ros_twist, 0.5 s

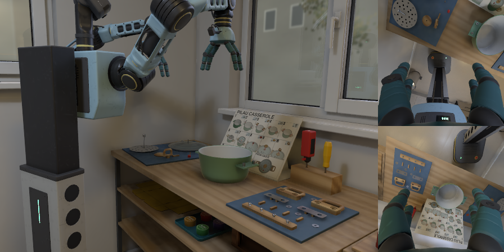R 286 -439 477, 0 0 -100, 0 100 0, 112, tips 19 -66 131, 19 66 131, -19 66 131, -19 -66 131. L 410 -28 449, 0 0 -100, 0 -100 0, 112, tips 19 66 131, 19 -66 131, -19 -66 131, -19 66 131. Base. Camera -711 -951 446, 83 54 -16, 55 -84 1

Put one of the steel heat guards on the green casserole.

right_twist: {linear: {x: 0.000, y: -0.002, z: -0.001}, angular: {x: 0.00, y: 0.00, z: 0.00}}
right_gripper: {position: 0.112}
right_thumb: {thumb_x: 0.000, thumb_y: 0.000, thumb_z: 0.000}
right_index: {index_x: 0.000, index_y: 0.000, index_z: 0.000}
right_middle: {middle_x: 0.000, middle_y: 0.000, middle_z: 0.000}
right_ring: {ring_x: 0.000, ring_y: 0.000, ring_z: 0.000}
left_twist: {linear: {x: 0.001, y: -0.002, z: 0.000}, angular: {x: 0.00, y: 0.00, z: 0.00}}
left_gripper: {position: 0.112}
left_thumb: {thumb_x: 0.000, thumb_y: 0.000, thumb_z: 0.000}
left_index: {index_x: 0.000, index_y: 0.000, index_z: 0.000}
left_middle: {middle_x: 0.000, middle_y: 0.000, middle_z: 0.000}
left_ring: {ring_x: 0.000, ring_y: 0.000, ring_z: 0.000}
cmd_vel: {linear: {x: -0.025, y: -0.234}, angular: {z: 0.194}}
